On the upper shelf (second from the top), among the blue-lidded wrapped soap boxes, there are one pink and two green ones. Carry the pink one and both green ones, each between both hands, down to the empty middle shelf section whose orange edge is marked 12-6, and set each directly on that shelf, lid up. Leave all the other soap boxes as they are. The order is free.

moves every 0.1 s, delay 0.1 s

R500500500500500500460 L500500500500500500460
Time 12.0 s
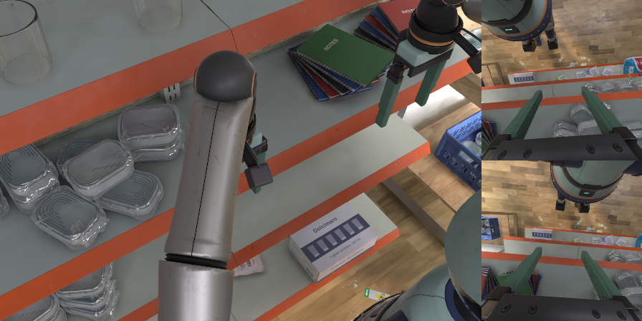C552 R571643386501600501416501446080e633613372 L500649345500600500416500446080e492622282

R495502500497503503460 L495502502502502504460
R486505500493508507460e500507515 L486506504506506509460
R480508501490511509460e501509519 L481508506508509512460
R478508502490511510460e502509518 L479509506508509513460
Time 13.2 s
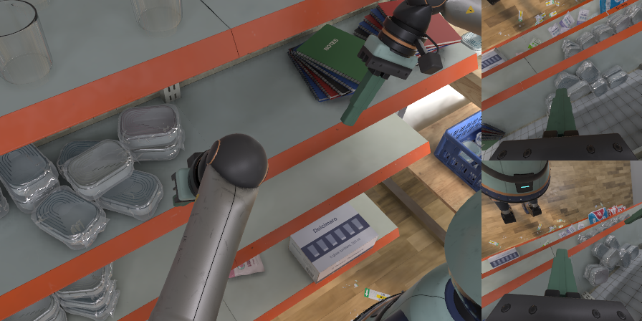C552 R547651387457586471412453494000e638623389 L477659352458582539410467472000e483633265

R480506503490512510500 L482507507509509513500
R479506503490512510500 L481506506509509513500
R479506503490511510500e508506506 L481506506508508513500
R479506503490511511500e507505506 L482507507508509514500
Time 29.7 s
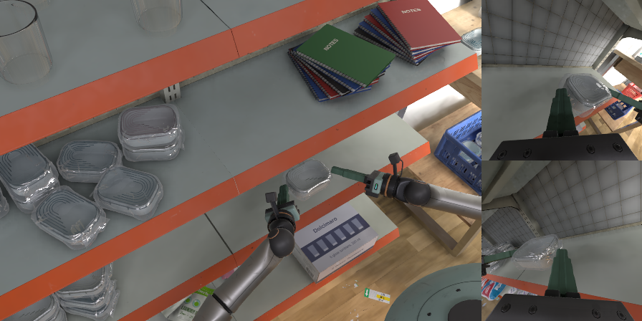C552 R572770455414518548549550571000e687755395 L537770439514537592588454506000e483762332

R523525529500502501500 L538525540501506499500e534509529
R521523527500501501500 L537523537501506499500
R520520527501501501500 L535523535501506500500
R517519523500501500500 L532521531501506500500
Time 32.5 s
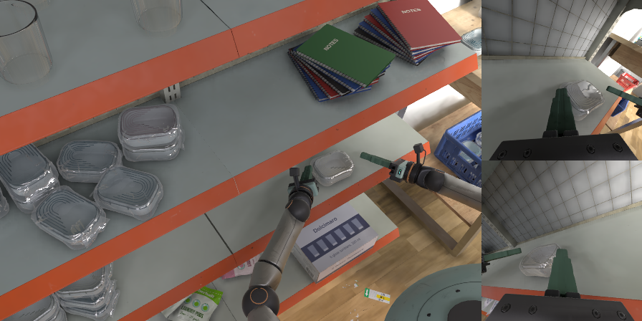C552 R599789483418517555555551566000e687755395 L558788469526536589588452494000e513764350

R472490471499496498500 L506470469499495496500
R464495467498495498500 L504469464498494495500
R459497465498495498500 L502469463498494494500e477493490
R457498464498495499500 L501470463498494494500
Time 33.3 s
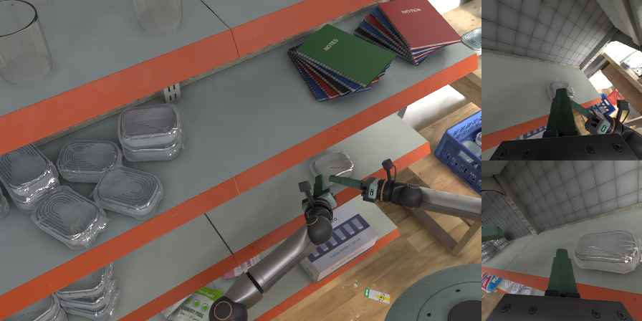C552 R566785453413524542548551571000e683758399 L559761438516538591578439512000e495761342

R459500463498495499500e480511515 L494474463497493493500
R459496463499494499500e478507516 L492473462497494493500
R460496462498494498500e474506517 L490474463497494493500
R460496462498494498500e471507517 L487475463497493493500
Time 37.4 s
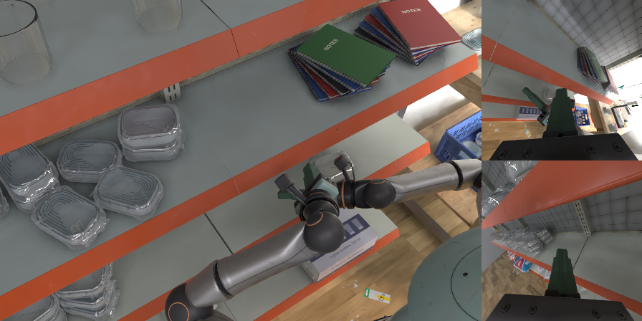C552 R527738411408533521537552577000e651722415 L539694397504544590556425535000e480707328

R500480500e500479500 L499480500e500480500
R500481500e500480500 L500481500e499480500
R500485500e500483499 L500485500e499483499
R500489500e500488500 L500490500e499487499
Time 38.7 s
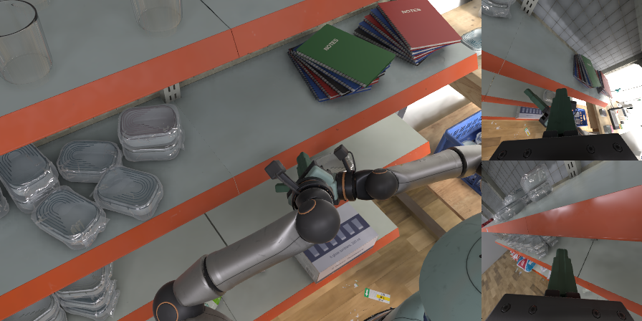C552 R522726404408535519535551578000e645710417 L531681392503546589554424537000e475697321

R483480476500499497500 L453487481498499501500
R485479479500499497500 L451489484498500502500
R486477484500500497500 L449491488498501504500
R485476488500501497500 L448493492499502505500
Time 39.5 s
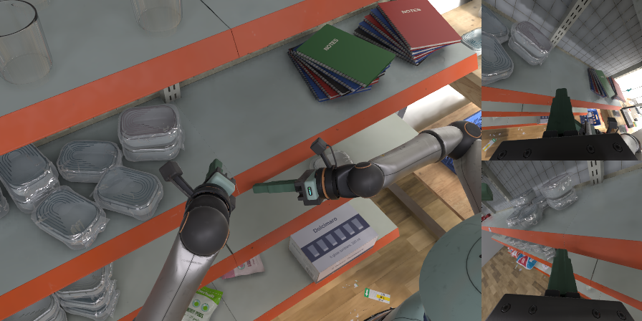C552 R509705394413543522542546578000e622693416 L486675384503549587567435535000e464704296

R478474518501505497500 L449501512500506512500
R475474523502505497500 L450502516501507512500
R473474529502506497500 L451504520501508513500
R472475532502506497500 L453505522501508514500
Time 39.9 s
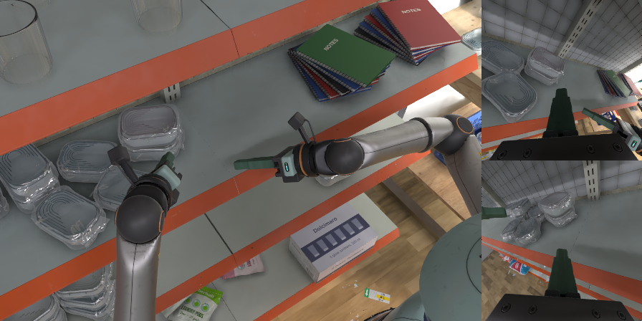C552 R498694404417547530551542575000e612684411 L464675390504549587581447526000e464704296

R471477535501506497500 L455505524501508514500
R471479537501505497500 L458506525501507513500
R473483537501505498500 L463508525501506511500
R476487534501504498500 L469507524502505510500
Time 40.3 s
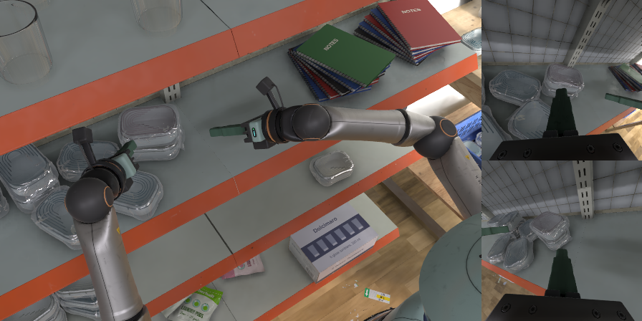C552 R485685419422550537558538572000e599680404 L446678400505548587591462516000e467700305

R479492530501503498500 L475507522501504509500
R482495527501503499500 L479508520501503507500
R486499522501502499500 L484508516500501505500
R490502516 L489507512500500503500
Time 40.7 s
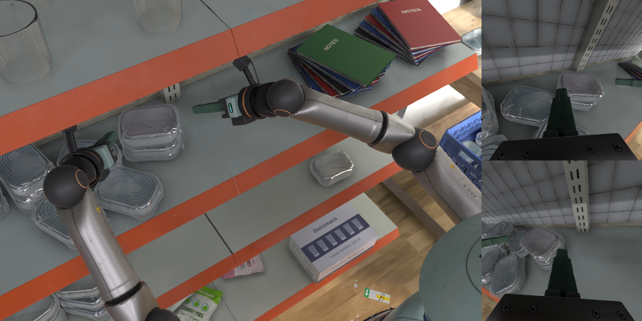C552 R477682430425552540562536570000e587679395 L436682409505548588595471511000e470695312

R495503509 L494504507
hold
R500500501
L500500500
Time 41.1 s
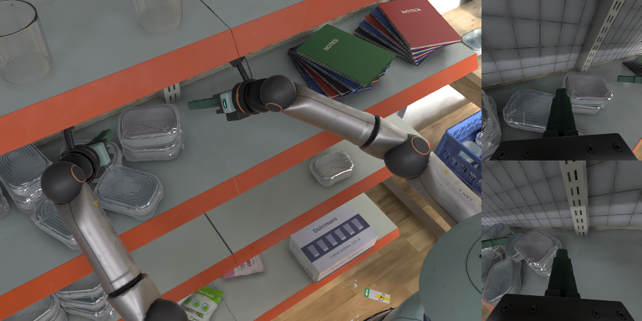C552 R475683432425552540562536570000e585680393 L435683411504548588596472511000e471694314

hold
hold
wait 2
R500499500
hold
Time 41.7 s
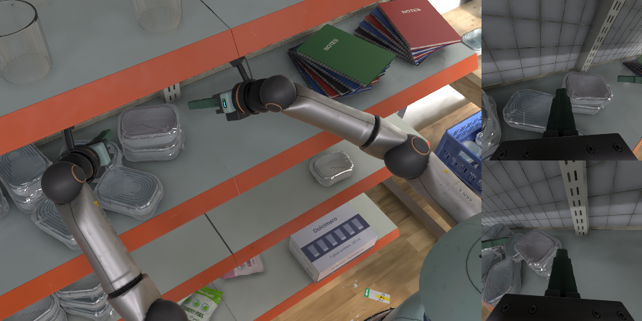C552 R475683432425552541562536570000e585680393 L435683411504548588595472511000e471695314

hold
hold
R497506498500500501500 L500506499498501501500
R494513497500499502500 L500512498496502502500
R494518499500499502500 L500516499497501502500
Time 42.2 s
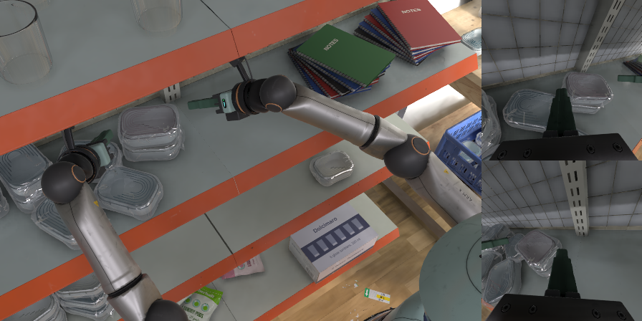C552 R475684431424551540562536570000e585681394 L435684410504550587596474510000e471695314

R497518500 L502517500
R498515499e504504505 L502516500
R498511498 L502512501
R496505498 L504506503
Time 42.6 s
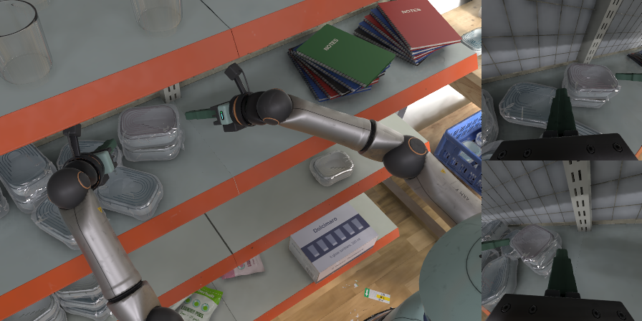C552 R473692431423550540561537570000e586684396 L435691410504551586596475511000e470700312

R493502496 L507501504
R492501495 L508500504
R493500496 L507500503
R494499496 L507500504
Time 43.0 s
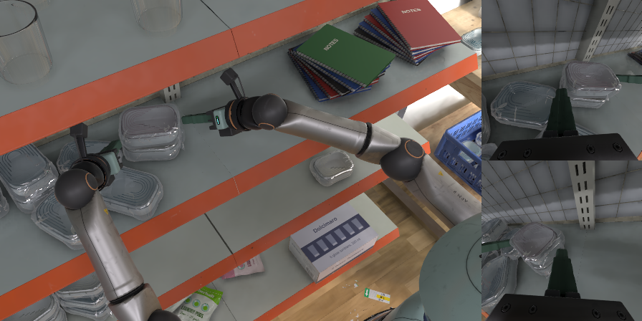C552 R471692430423550540561537570000e583684393 L437692412503551586596475511000e469702312

R494498494 L506499504
R495495494 L507495504
R496491494 L507491503
R496488494 L507488503
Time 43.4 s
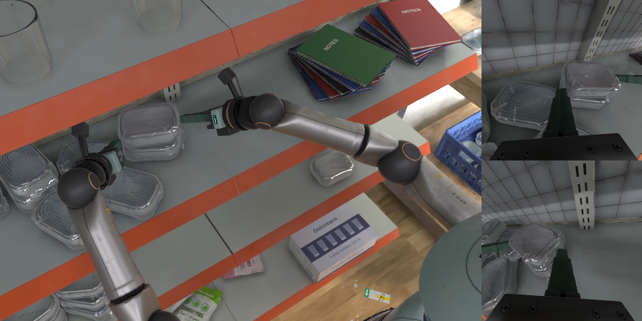C552 R470691430424551541562537569000e582683392 L438691412502551586596475512000e470700312

R495487494 L506487503
R495491494 L506491503
R496496494
R496499494 L506499504
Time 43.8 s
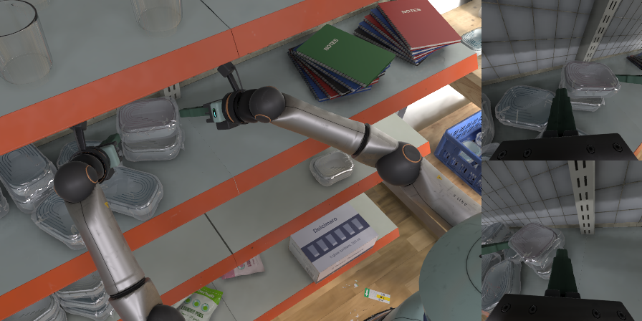C552 R470687430424551541562537569000e581681389 L438687412502551586596475512000e470697313

hold
hold
R502497487500499501500 L512497497500503500500
R509495480 L519495491
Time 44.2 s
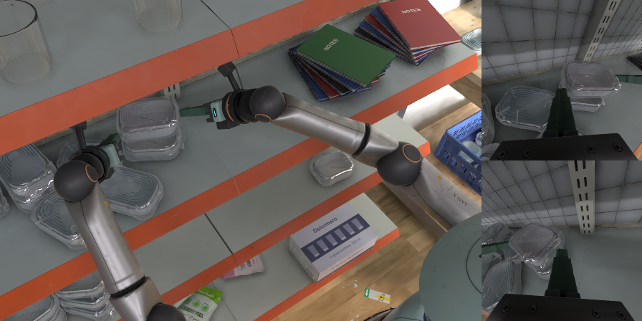C552 R470687430424551541562537569000e582681391 L438687412502551586596475512000e470698312

R516494474500500501500 L526495485501504499500
R521495470500501501500 L531496482501505499500
R526497465500502501500 L535498478500506499500e492517481
R531497461499502501500e527487513 L540498475500506499500e494517480
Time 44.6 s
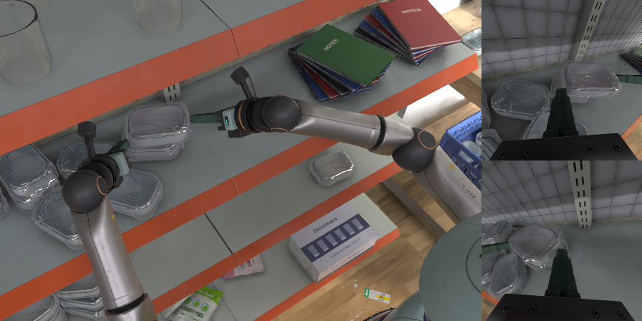C552 R480685421425550544564537567000e594678400 L446685403505551586597476509000e466704304

R533499458499502500500 L543500472500507499500
R535501458499502500500 L545502471500508499500
R534503458500502501500 L544504471500507499500
R535505458500502501500 L545506471500507499500
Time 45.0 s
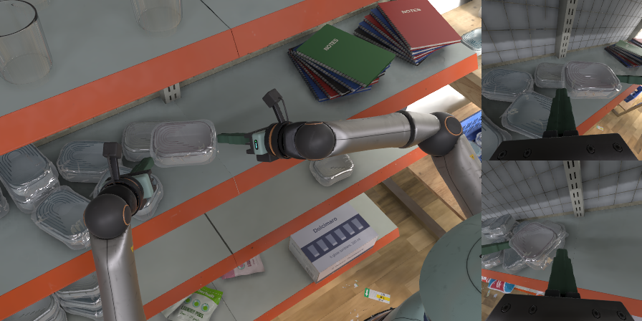C552 R496686406428550548568537563000e604673404 L462686390510551585597476504000e464710292

R533508459499502500500 L544509471500508499500
R533512460499503500500 L543513471500508499500
R531517461500502501500e505491497 L542518472500507499500
R529522463500502501500 L540524473500507498500
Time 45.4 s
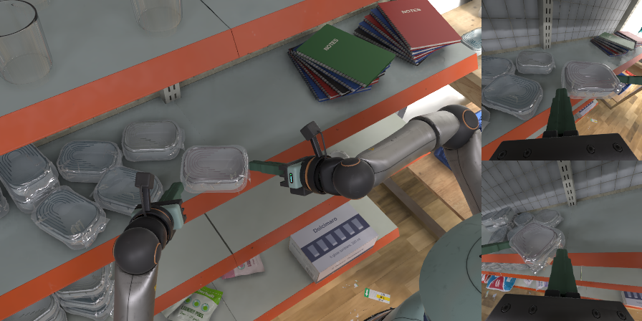C552 R513690390432550553572537559000e609669403 L477690377515551585597476498000e463714278

R525531469 L536533477500507498500
R519540474499501501500 L530541482
R512547484 L524547490499504499500
R506550492 L518551497499504499500e510501468
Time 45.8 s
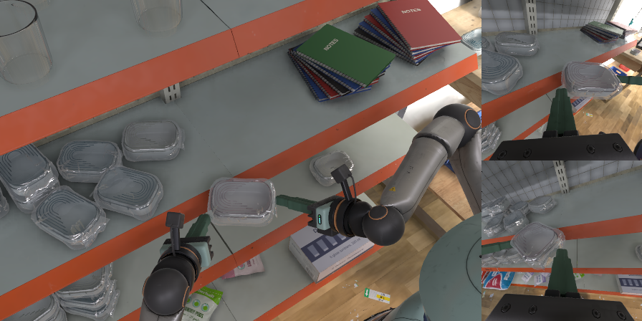C552 R525705379434550555575537555000e606671404 L489705368518551584597476494000e467716259

R502551501 L515554505e508506482
R500551508 L513553511
R500550515500497501500 L513552517500502499500
R501548520 L513550522
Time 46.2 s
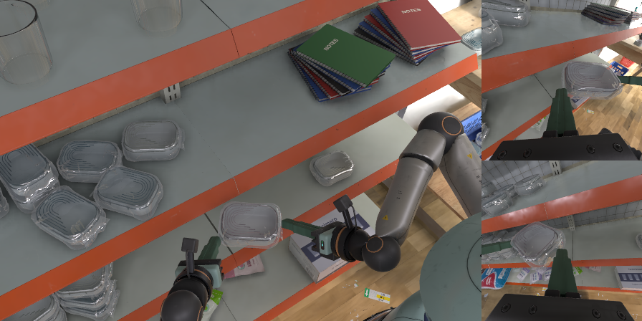C552 R528728382434551555575537555000e605682408 L491727371519552584597476493000e470721255

R502545524 L515547526
R504542527500497501500 L517544529
R506540531 L520542533500501499500
R508537533 L521539536
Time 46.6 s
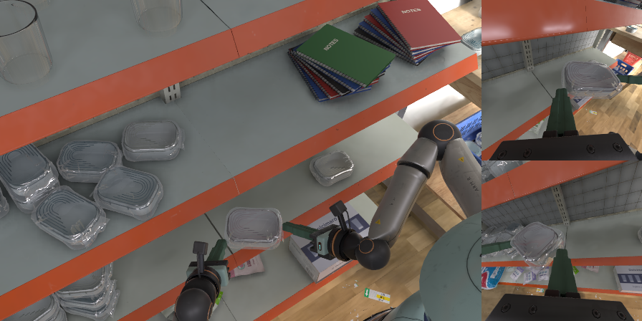C552 R531747393433551554574537556000e614693414 L495746382519551584597475493000e473737266

R510534535 L523536538
R512532535 L525534539
R513531536e531513504 L526533539500502500500
R513530538 L527532541
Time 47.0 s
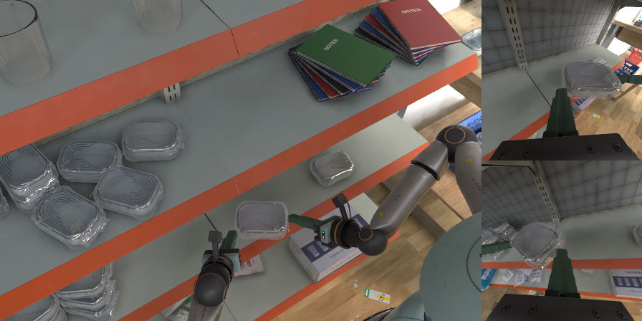C552 R537762409433551554574537556000e628701417 L501761398518551584597475494000e479751282

R513528538e534517501 L528530542e512513524
R514526538e535521499 L529528543e523516541
R515525538 L529527543
R514524539 L529526543
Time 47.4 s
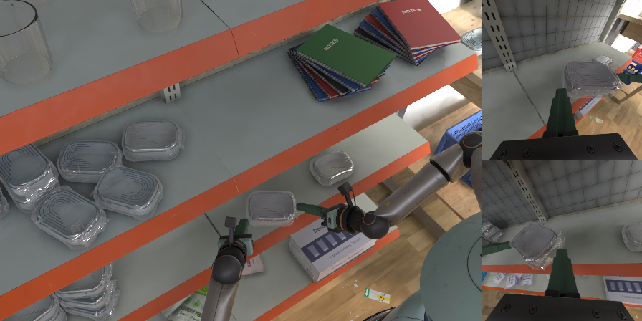C552 R545775427433551554574537556000e643708417 L509774416518551584597476494000e488757298

R513522536501497501500 L527523541
R511521532 L527522538
R510518530 L525519535
R508517529 L523518533
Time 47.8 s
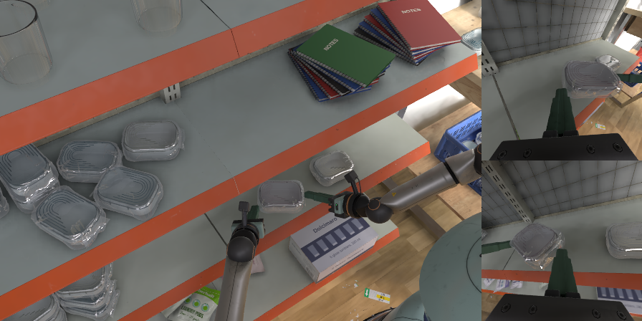C552 R552785444433551554574537557000e650712415 L516785432518552584597475494000e498758313

R506515526 L521516530
R504514523 L519515528500502500500
R502513519 L516514525
R499513516 L514513522
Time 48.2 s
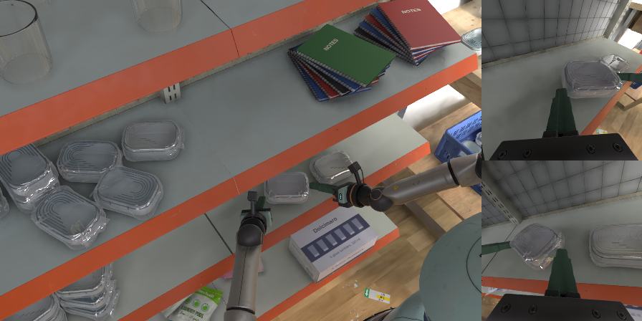C552 R557792456433550554573537557000e652717414 L521792444518552584597476494000e506755324

R497514511 L511513517
R495514506 L509513511
R493512502 L508512506
R493510499 L507509504
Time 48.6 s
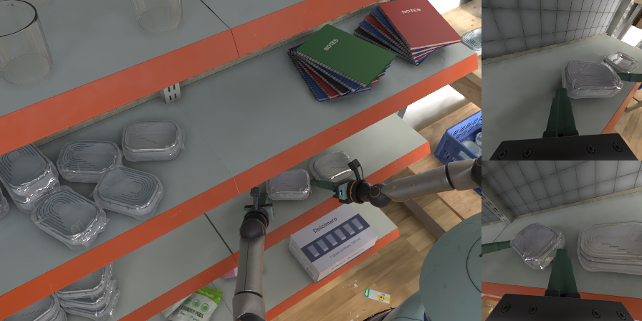C552 R558798462433550554573537557000e650722413 L522798450518552584597476494000e510752330

R493507497 L507506502
R493504496 L507505501
hold
hold
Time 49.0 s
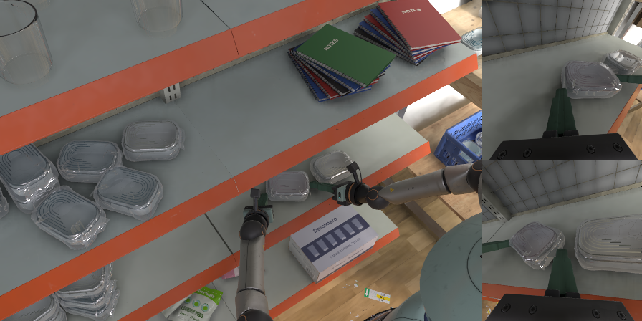C552 R558801462433550554573537557000e650724413 L522800451519551584597475493000e511752331

R497500497499499500500 L504503499
R500499498 L500503498
R503498499 L496502497
R506497501 L493501496
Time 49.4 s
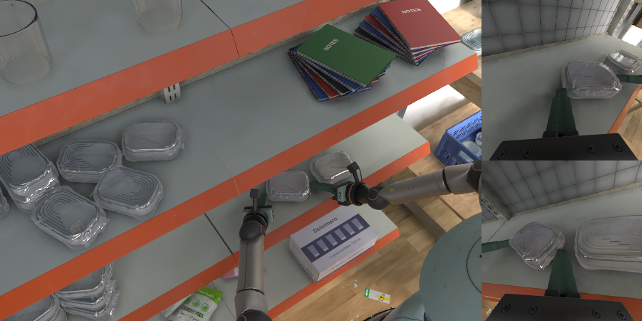C552 R559801462432550554573537557000e651724413 L522800450519551584597475493000e510752331

R506493502 L492493497
R504486502 L495486498
R501479501 L496479499
R500475499500499501500e505480503 L497475498500500499500
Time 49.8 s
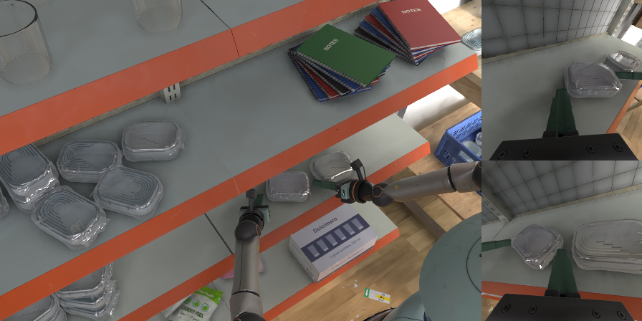C552 R561796463432550553573537558000e654720413 L519796449520551583597475492000e506752329

R498471492502496502500 L500476487500499497500
R496468484503493503500 L502479474501498494500
R490467477504490505500 L501482462502499491500
R484465474504488507500 L499482456504501490500
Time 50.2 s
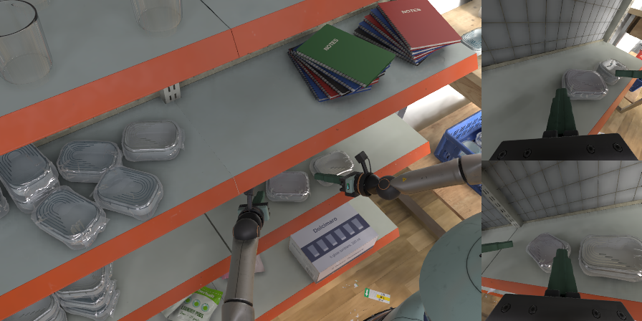C552 R560783458427546550567538564000e660713412 L519786441521549584595469494000e499757317

R481463470504487508500 L498481453505502489500
R480462469504487509500 L498478454504503488500
R481461468504488508500 L497474457503503488500
R482460467504489507500 L498470460503503489500
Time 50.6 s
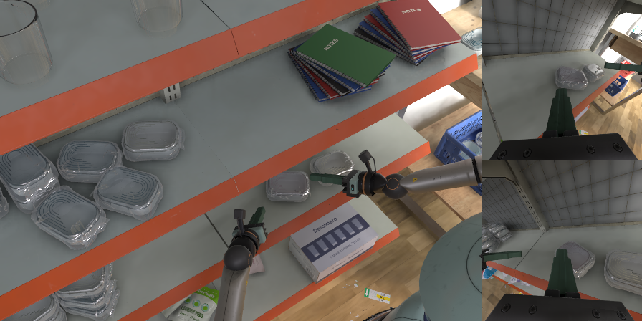C552 R552767444413534537549541577000e666713410 L518777421531540586589455489000e490760296

R483459466505490507500 L499467463502502490500e480490466
R485459466505491507500 L498463466500501491500
R487459467504492506500 L498460470499500492500
R487459468504493505500 L498459474498499493500
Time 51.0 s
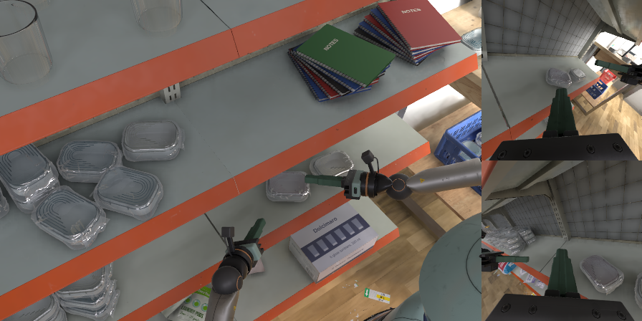C552 R545750429406523526533539586000e668709409 L517762405537534586582444487000e483755283

R487458468504493504500e496478503 L497457476497498494500e494493491
R487458470504494503500 L495455478496497495500e486482491
R486458472505495503500 L493454480494495495500
R484459475505495502500 L490452482493494496500
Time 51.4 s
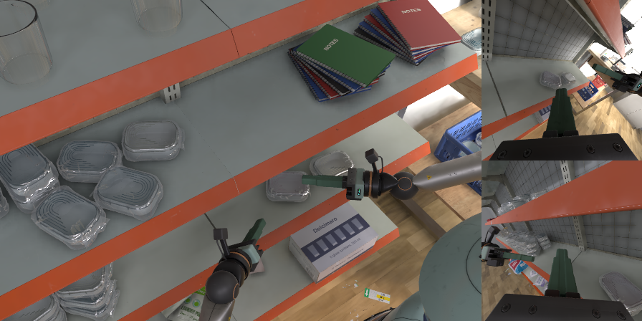C552 R540731416403516518523535591000e665698411 L516743394537536586577437494000e477747279

R483460479505496501500 L488453486492493497500
R481459483505496501500 L484452488491491497500
R479462489505497500500 L479455491490490498500
R477464495506498500500 L475457495489489499500
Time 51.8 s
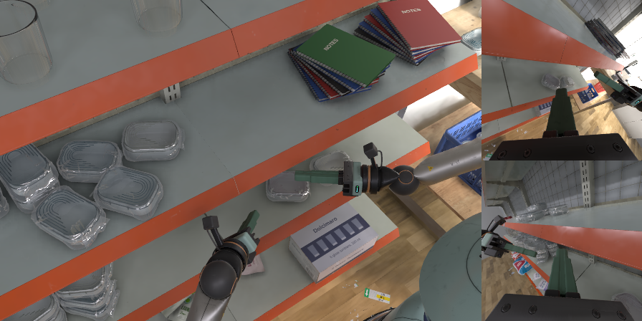C552 R532714407402513513516528595000e658685411 L510723388528545585574433511000e470736285

R475467502506499499500 L471460499488488499500
R472470510505499498500 L467463502488487500500
R470475517505499498500 L462468505488486501500
R469479523505500498500 L459473508489486501500
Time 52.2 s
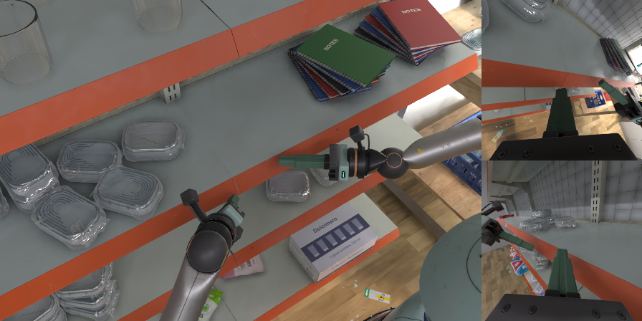C552 R521700409402514512515519597000e646672409 L496706387513560579569437536000e466720297

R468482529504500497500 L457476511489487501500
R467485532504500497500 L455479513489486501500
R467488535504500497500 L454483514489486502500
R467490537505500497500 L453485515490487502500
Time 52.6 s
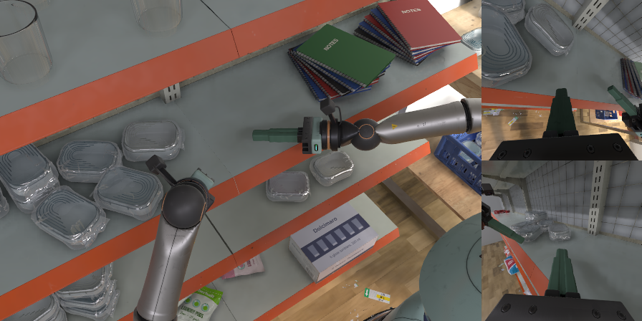C552 R506692422402518513515512598000e632667408 L477696392498573569559446560000e468705308

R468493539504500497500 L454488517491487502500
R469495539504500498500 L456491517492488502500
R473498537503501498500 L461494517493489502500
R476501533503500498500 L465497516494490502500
